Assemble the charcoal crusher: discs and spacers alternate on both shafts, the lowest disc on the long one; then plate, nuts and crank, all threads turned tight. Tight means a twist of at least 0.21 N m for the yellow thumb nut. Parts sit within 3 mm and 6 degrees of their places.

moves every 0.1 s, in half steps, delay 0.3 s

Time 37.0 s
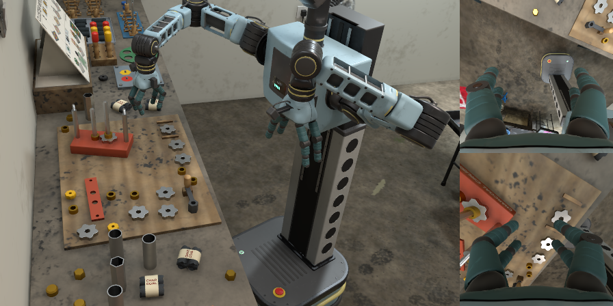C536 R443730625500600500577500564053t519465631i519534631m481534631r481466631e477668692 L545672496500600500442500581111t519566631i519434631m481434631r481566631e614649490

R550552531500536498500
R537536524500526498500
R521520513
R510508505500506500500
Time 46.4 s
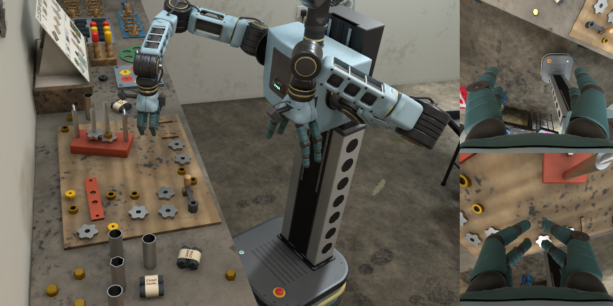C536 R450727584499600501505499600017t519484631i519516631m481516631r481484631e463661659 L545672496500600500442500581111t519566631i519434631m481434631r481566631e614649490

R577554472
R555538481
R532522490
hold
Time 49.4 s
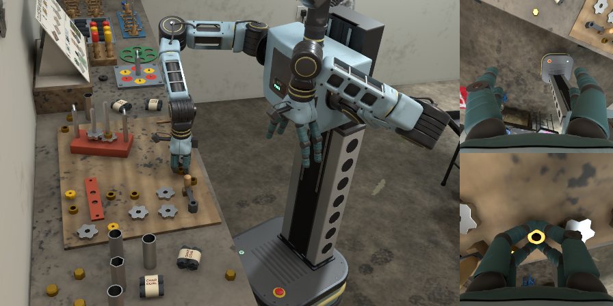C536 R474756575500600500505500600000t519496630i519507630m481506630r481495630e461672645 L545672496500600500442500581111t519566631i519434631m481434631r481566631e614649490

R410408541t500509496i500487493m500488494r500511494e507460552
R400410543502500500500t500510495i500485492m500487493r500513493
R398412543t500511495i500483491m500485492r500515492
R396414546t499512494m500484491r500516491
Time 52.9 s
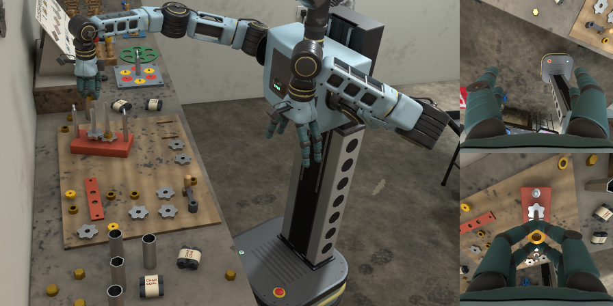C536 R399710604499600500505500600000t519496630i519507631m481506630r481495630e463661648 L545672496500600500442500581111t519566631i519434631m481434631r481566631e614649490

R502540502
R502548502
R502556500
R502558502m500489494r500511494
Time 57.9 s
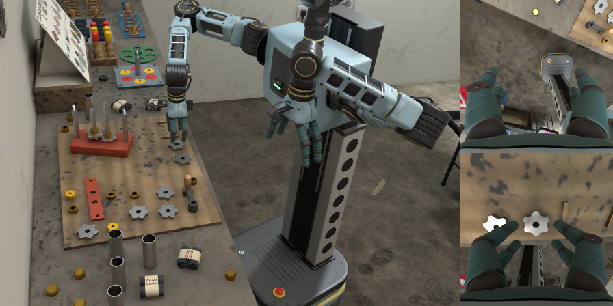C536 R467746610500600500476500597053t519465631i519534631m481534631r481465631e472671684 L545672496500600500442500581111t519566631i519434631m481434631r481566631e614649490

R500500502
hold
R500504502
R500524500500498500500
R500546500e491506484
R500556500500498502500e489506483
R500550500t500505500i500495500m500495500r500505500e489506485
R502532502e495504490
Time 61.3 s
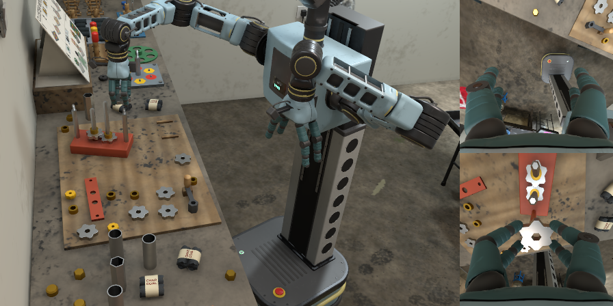C536 R421709605501600499499501600040t519472630i519528631m481529631r481471631e466659669 L545672496500600500442500581111t519566631i519434631m481434631r481566631e614649490

R486500501
R496500502500502502500
hold
hold
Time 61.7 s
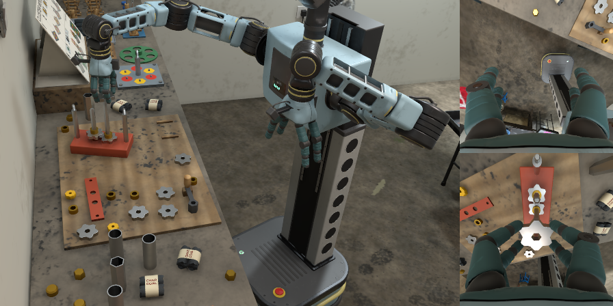C536 R411707603501600500504500600040t519472630i519528631m481529631r481471631e464658659 L545672496500600500442500581111t519566631i519434631m481434631r481566631e614649490

R504498500500500502500
R504498500
hold
R502498502
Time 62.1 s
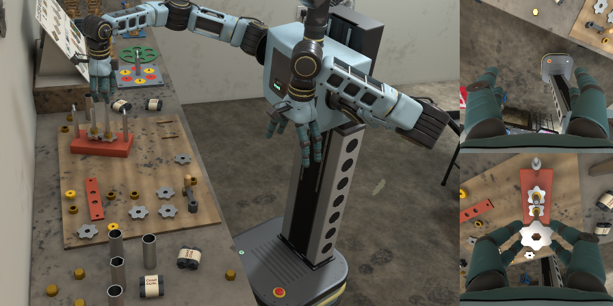C536 R410708603501600500505500600040t519472630i519528631m481529631r481471631e464658658 L545672496500600500442500581111t519566631i519434631m481434631r481566631e614649490

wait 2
R502506502
R500514504
R500522504
R500528504
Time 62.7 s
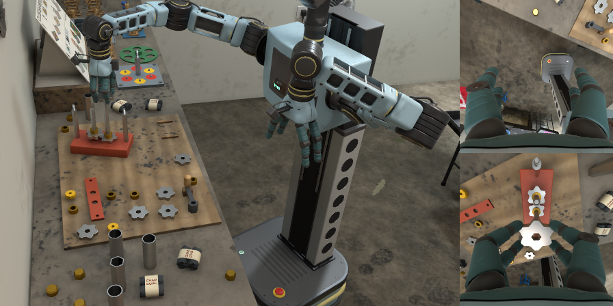C536 R410708603500600500505500600040t519472630i519528631m481529631r481471631e464658658 L545672496500600500442500581111t519566631i519434631m481434631r481566631e614649490

R502542502
R504558502e496518500
R502570502e496520498
R502574502e496522498
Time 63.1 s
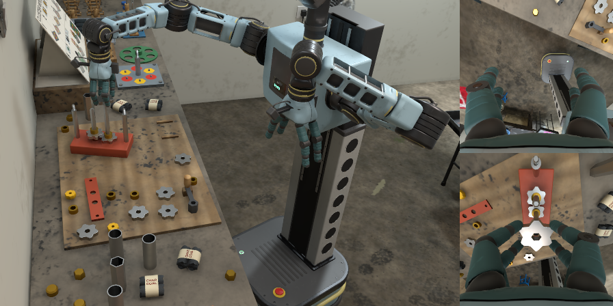C536 R410711603500600500505500600040t519472630i519528631m481529631r481471631e464660659 L545672496500600500442500581111t519566631i519434631m481434631r481566631e614649490

R502572502e496524496
R502568502e498524498
R502552502
R502532502t499510498i501483495m501482495r501517496
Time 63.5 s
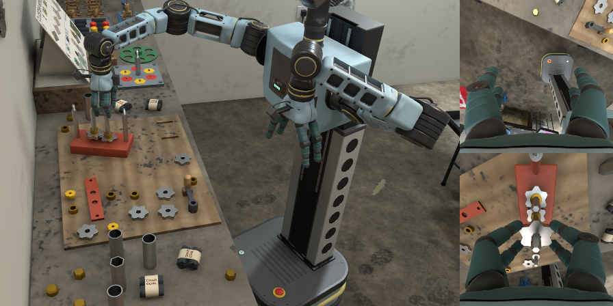C536 R410722603500600500505500600039t519472630i519528631m481529631r481471631e463663659 L545672496500600500442500581111t519566631i519434631m481434631r481566631e614649490

R502512500t500503499i500494499m500494499r500506499
Rt500499500i500501500m500501500r500499500
Rt500497500i500503500m500503500r500497500
R502498502t500496500i500505500m500505500r500495500
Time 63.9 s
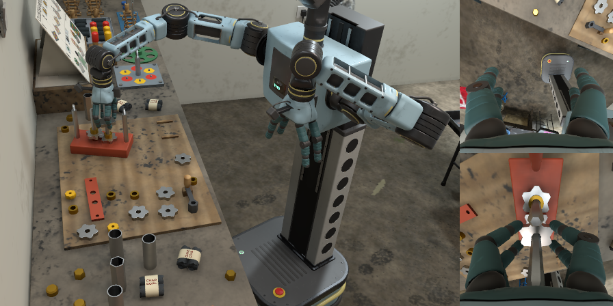C536 R410732603500600500505500600040t519472630i519528631m481529631r481471631e463666659 L545672496500600500442500581111t519566631i519434631m481434631r481566631e614649490

hold
Rt500497500i500504500r500498500
hold
Rt500498501
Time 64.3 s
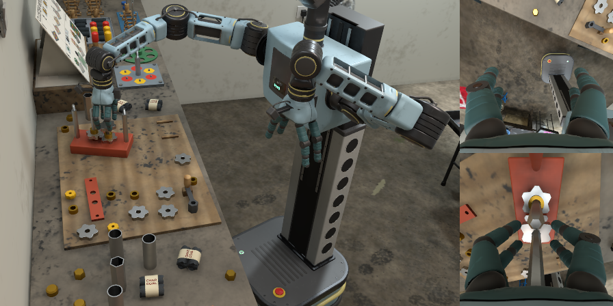C536 R410733603500600500505500600046t519469630i519531631m481532631r481467631e463666659 L545672496500600500442500581111t519566631i519434631m481434631r481566631e614649490

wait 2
R502452500t499512500i500488500m500488500r500512500
R504406500
R510370497498498500500t500512500i500488500m500488500r500512500
R522370491500494498500t500502500i500495500m500495500r500505500
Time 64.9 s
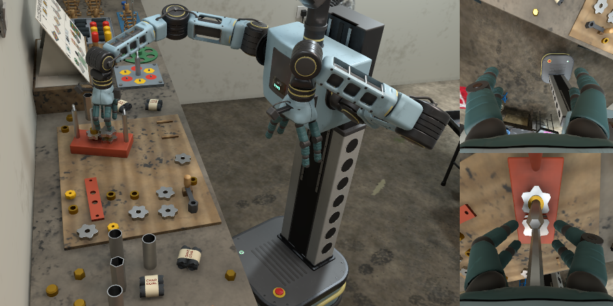C536 R410733604500600500505500600053t519465631i519534631m481535631r481465631e463667659 L545672496500600500442500581111t519566631i519434631m481434631r481566631e614649490

R543398478500484498500t500505498i500493498m500493498r500507498
R566432462502474500500t500505500i500496500m500495500r500504500
R590478451500466500500i500496500m500495500r500504500e507482510
R605514442500462500500r500503501
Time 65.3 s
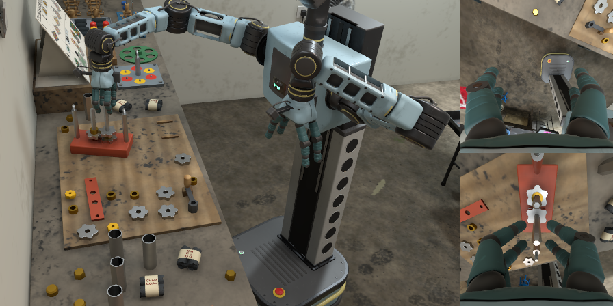C536 R411715603500600499504501600029t519478631i519522631m481523631r481477631e464661660 L545672496500600500442500581111t519566631i519434631m481434631r481566631e614649490

R615540438500458498500t500504499i500492498m500492498r500508498
R617552438500458498500t500501500i500499500m500499500r500501500
R617558436500456498500
R617558436500458498500
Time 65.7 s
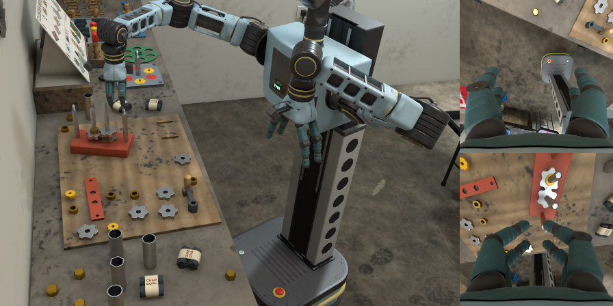C536 R424708596499600500487500599020t519482631i519518631m481518631r481482631e465657661 L545672496500600500442500581111t519566631i519434631m481434631r481566631e614649490

R617560436498456498500
R617558436498458498500e491510452
R617560436498456498500e493508442
R617558438500456498500
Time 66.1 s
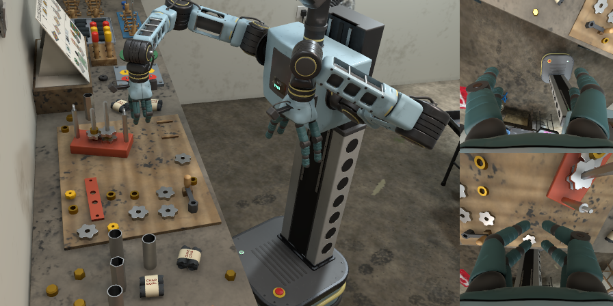C536 R444717585499600500462499593017t519483631i519516630m481516631r481483630e464659659 L545672496500600500442500581111t519566631i519434631m481434631r481566631e614649490

R617560438500456498500
R613562440498458498500
R599566445498464498500
R582570456498470498500
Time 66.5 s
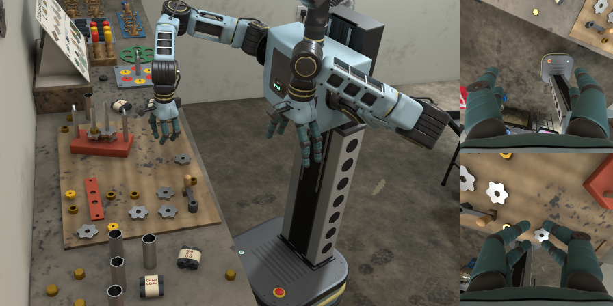C536 R463727574500600500440500580018t519483631i519517631m481516631r481483631e463660650 L545672496500600500442500581111t519566631i519434631m481434631r481566631e614649490

R555566471498480498500
R533554486
R514534495498496500500
hold
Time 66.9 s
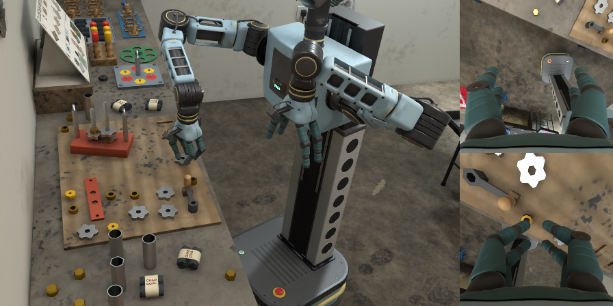C536 R480738565500600501424500565018t519483631i519517631m481516631r481483631e463664637 L545672496500600500442500581111t519566631i519434631m481434631r481566631e614649490

hold
hold
hold
hold
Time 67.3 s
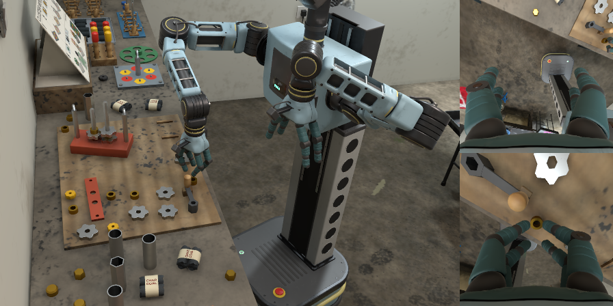C536 R484745563500600500421500561018t519483631i519517631m481516631r481483631e463667633 L545672496500600500442500581111t519566631i519434631m481434631r481566631e614649490

hold
R498526502500490500500
R496550500500482500500
R496560500500482500500
R496550502t500505500i500496500m500496500r500504500
R498532502e502512492
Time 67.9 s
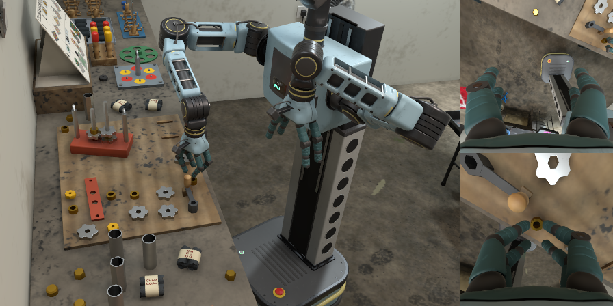C536 R484747563500600500420500559018t519483631i519517631m481516631r481483631e463668633 L545672496500600500442500581111t519566631i519434631m481434631r481566631e614649490

R500518504t500505500m500496500e502502494
R500508502t500505500i500496500m500496500r500504500
Rt500505500m500496500r500504500
Rt500505500i500496500m500496500r500504500
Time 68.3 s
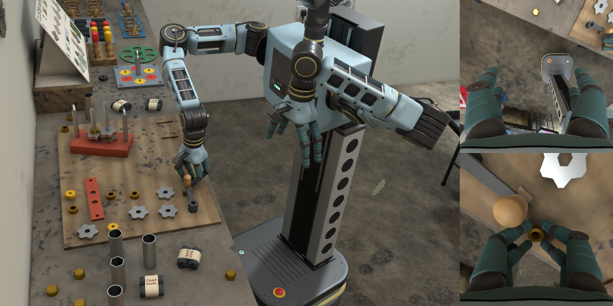C536 R483755562500600500416500554011t519487631i519514631m481514631r481486631e464672631 L545672496500600500442500581111t519566631i519434631m481434631r481566631e614649490

Rt500505500i500496500m500496500r500504500
Rm500495500r500504500
Rt500499500i500496501m500501500r500499500
Rt500499500i500496500
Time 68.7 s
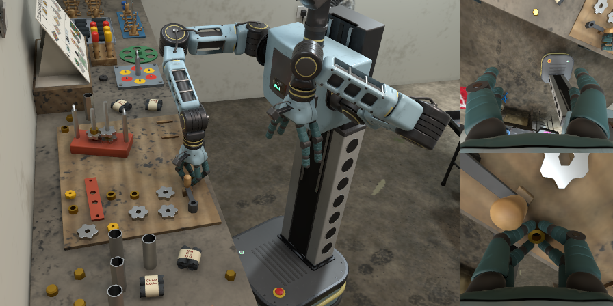C536 R483756562500600500416500554002t519493631i519510631m481510631r481489631e464672631 L545672495500600500442500581111t519566631i519434631m481434631r481566631e614649490

R502492502i500495500m500502500r500498500
R500456504t500507497i500494497m500491497r500508497
R496414506500502500500t500512495i500488493m500484493r500516494
R479392515500508500500t500513494i500486491m500482492r500517492
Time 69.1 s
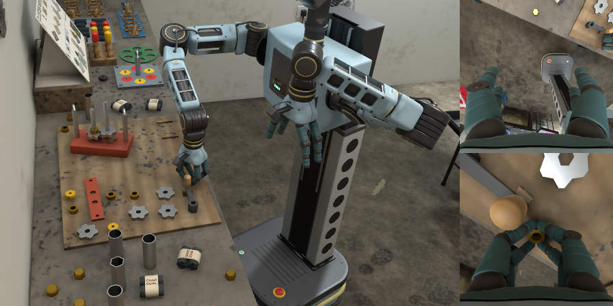C536 R483756562500600500416500554000t519493632i519507631m481510631r481490631e464672631 L545672496500600500442500581111t519566631i519434631m481434631r481566631e614649490

R461396526500518500500t500513494i500484491m500484492r500516492
R434414542500528500500t500512494i500483491m500483491r500516492
R413430553500536500500i500483491
R399442561502542500500
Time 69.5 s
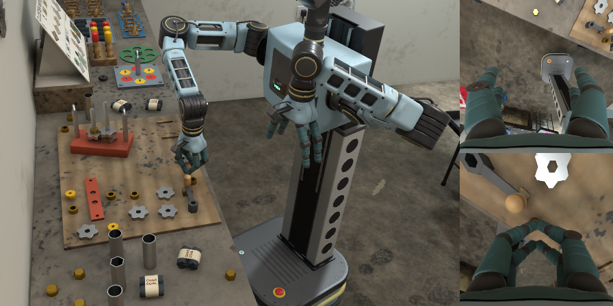C536 R482743563500600500417500556000t519496631i519507630m481505630r481494630e463667634 L545672495500600500442500581111t519566631i519434631m481434631r481566631e614649490

R393446566502544500500
R391448566502546500500t500509495i500487493m500488493r500512494e505482564
R389448566500546500500t500502499i500497498m500498499r500502499
R391448566500546500500t500501499i500498498m500499499r500501499
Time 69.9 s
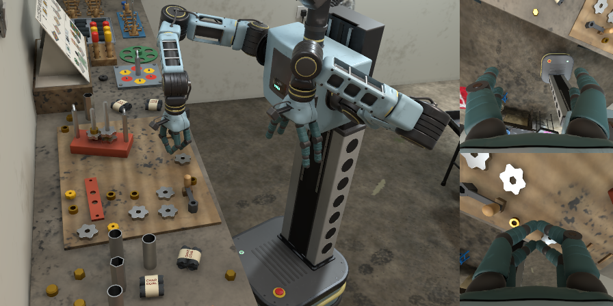C536 R467731572500600499431500572000t519496631i519507630m481505630r481494630e462662646 L545672496500600500442500581111t519566631i519434631m481434631r481566631e614649490

R391450566500546502500r500501499
R391448566502546502500i500497499
R391450566502546502500
R391448566502546502500
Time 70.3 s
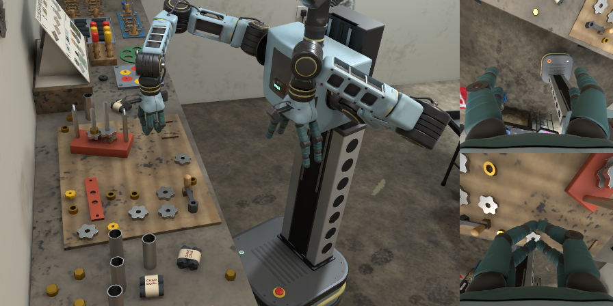C536 R448722582501600499453501588000t519495631i519508630m481506630r481493630e463660657 L545672496500600500442500581111t519566631i519434631m481434631r481566631e614649490

R391450566500546502500
R395454564500544502500
R401462561500542500500
R422474548502534502500
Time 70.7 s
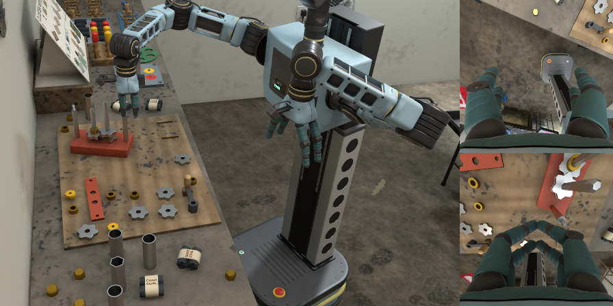C536 R429714593501600500478501598000t519495630i519508631m481506630r481493630e464659661 L545672496500600500442500581111t519566631i519434631m481434631r481566631e614649490

R444486535502524502500
R471494518m500497499
R486498509
R498500502500502502500
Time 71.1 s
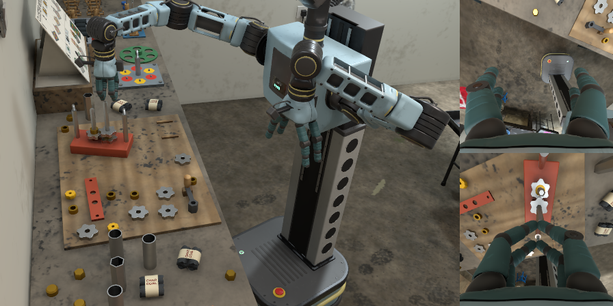C536 R413708602501600499502501600000t519495630i519508631m481506630r481493630e464658660 L545672496500600500442500581111t519566631i519434631m481434631r481566631e614649490

Rr500503499
hold
hold
hold
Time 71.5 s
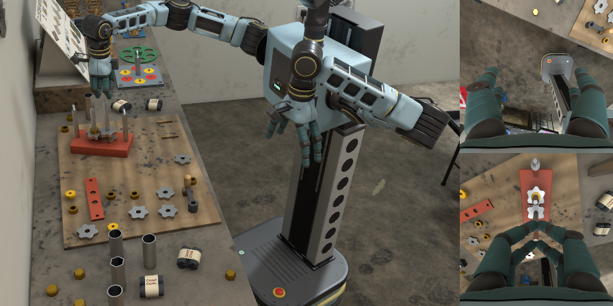C536 R410707604500600500505500600000t519495630i519508631m481506630r481492630e464658659 L545672496500600500442500581111t519566631i519434631m481434631r481566631e614649490

R537504480502484500500t500500499i500498498m500498499r500502499e502492502
R574510458502468500500t500494500i500503499m500504500r500497500
R605522442502454500500t500488501i500508501m500509501r500492501
R613532438500450500500t500488501i500510501m500511501r500491501
R615542436500450498500
R613548436498450498500
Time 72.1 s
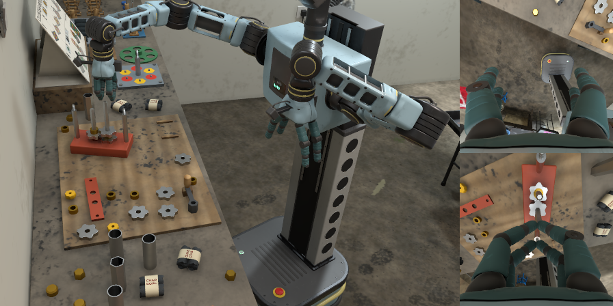C536 R415708601500600500498500600000t519494630i519509630m481507630r481492630e464658660 L545672496500600500442500581111t519566631i519434631m481434631r481566631e614649490

R613552436498450498500t500499500i500501500m500502500
R613552436498450498500e495504472
R615552436500450498500
R615552438500450498500t500501500i500499500
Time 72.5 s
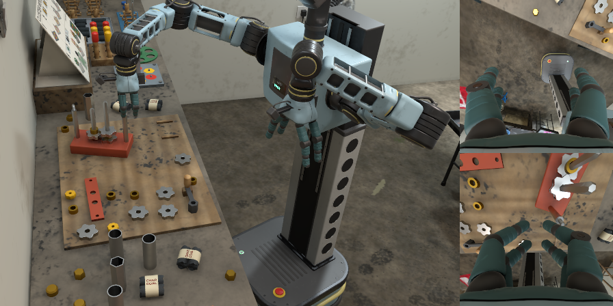C536 R434715591499600501470499595020t519482631i519518631m481517631r481484631e464659661 L545672496500600500442500581111t519566631i519434631m481434631r481566631e614649490

R615552436500448498500
R615552436498448498500
R613552436498450498500
R611554438498452498500
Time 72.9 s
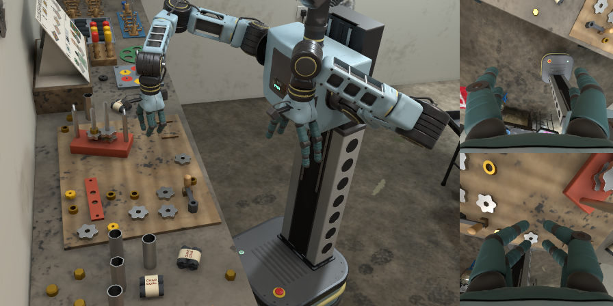C536 R452724580499600501444499583020t519482631i519518631m481517631r481483631e463659655 L545672496500600500442500581111t519566631i519434631m481434631r481566631e614649490

R601560445500456498500
R588564453500462498500
R558562469498474498500e505522448
R535554482498484498500e504518466
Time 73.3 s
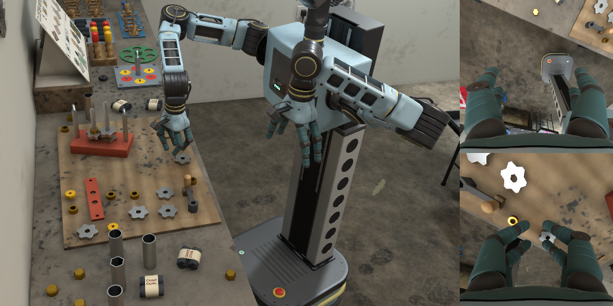C536 R471733569499600501422499563018t519483631i519517631m481517631r481483631e462662643 L545672496500600500442500581111t519566631i519434631m481434631r481566631e614649490

R514536495e501514486
hold
hold
R500500502
